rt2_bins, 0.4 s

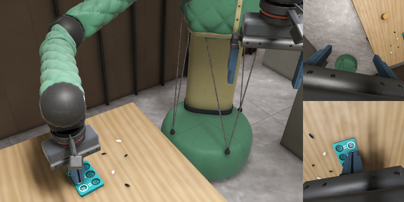R 981 -349 29, 0 0 -100, 67 -74 0, 3. L 898 26 281, 0 0 -100, 0 -100 0, 110. Camera 1439 -107 611, -79 -12 -60, -15 99 0

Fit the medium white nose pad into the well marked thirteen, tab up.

0 128 128 122 128 128 128 243 128 128 128 128 128 128 0
